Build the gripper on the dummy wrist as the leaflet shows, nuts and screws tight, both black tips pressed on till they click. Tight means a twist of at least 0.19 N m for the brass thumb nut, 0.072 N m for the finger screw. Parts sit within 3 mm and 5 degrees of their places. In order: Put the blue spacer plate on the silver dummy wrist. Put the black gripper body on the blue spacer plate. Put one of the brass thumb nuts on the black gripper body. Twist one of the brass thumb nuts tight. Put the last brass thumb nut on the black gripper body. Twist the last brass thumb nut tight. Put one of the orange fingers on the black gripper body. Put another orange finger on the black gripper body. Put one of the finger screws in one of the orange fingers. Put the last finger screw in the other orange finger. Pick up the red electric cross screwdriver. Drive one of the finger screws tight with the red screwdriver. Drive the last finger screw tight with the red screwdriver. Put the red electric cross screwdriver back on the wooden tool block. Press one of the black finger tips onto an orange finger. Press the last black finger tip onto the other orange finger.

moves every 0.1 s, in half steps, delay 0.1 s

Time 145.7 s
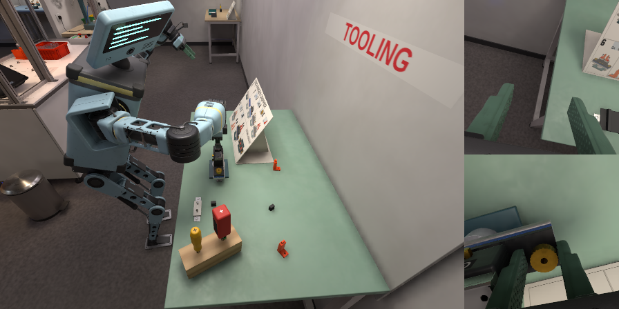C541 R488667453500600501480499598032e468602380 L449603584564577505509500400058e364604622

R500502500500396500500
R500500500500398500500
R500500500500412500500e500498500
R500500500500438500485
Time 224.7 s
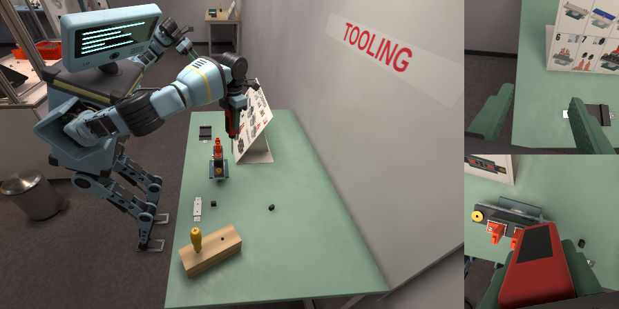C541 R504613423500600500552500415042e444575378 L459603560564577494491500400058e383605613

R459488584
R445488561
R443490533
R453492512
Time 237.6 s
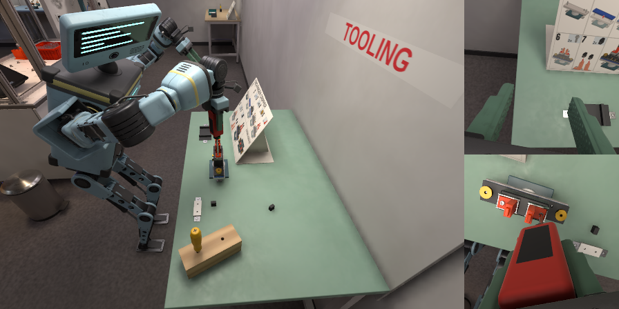C541 R489616423501600501554500416042e439576366 L459603560564577494491500400058e383605613

hold
hold
hold
hold
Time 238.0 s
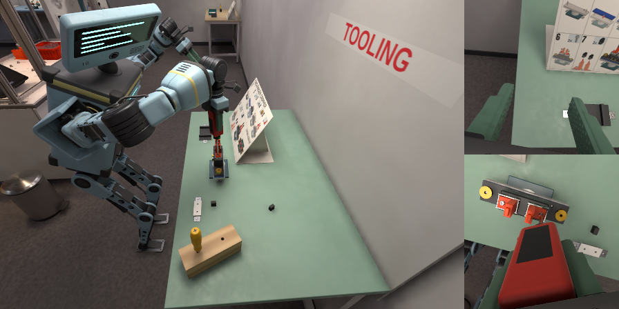C541 R489616423501600501554500416042e439576366 L459604560564577494491500400058e383605613

hold
hold
hold
hold
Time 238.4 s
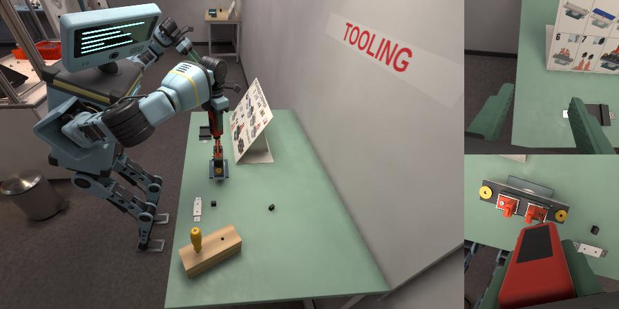C541 R489616423501600501554500416042e439576366 L459604560564577494491500400058e383605613

R500510500
hold
hold
hold
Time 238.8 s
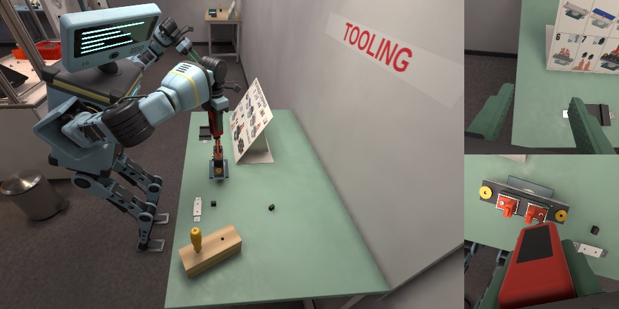C541 R489617423501600501554500416042e439576366 L459603560564577494491500400058e383605613

hold
hold
hold
R501510501
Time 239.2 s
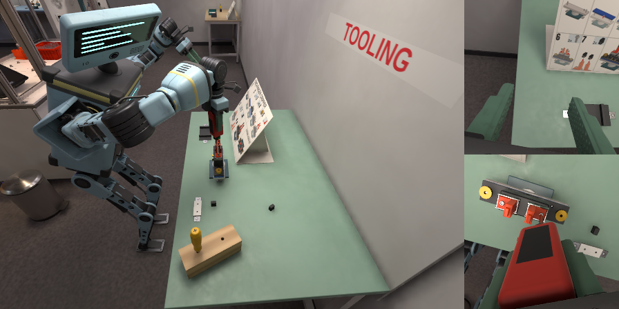C541 R489617423501600501554500416042e439576366 L459604560564577494491500400058e383605613

hold
hold
hold
hold
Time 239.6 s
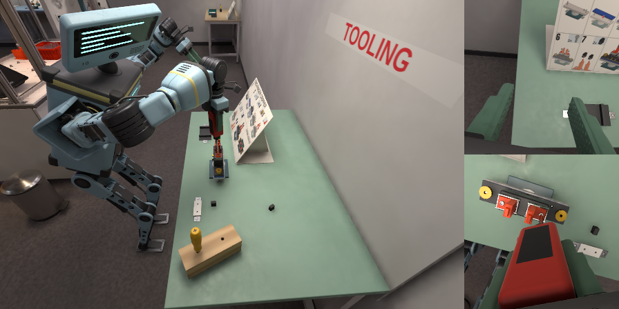C541 R489617423501600500554500416042e439576366 L459603560564577494491500400058e383605613

R501508499
hold
hold
R501510499
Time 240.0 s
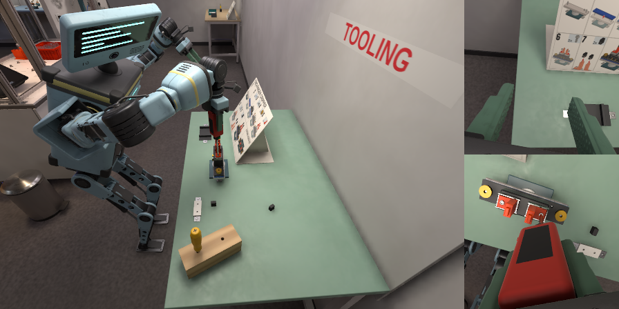C541 R489617423501600500556499417042e439576366 L459604560564577494491500400058e383605613

hold
R501510499501506501500
hold
hold
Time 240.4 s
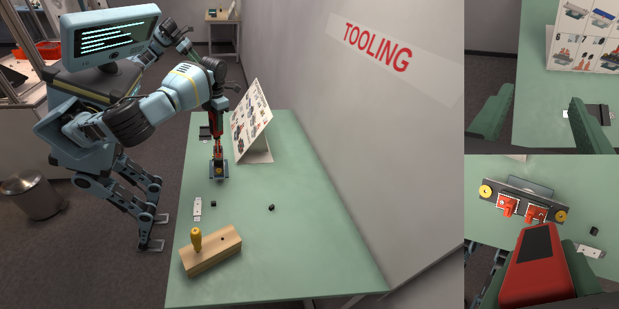C541 R489617423501600500556500417042e439576366 L459603560564577494491500400058e383605613

R501508499501504501500
R501506499501500501500
R501504499501498501500
R500498500
R500494500
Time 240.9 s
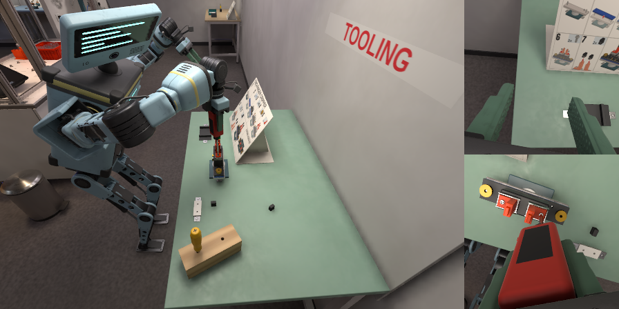C541 R489617423500600501557500418042e439576366 L459604560564577494491500400058e383605613

R500490500
R500488500
hold
hold
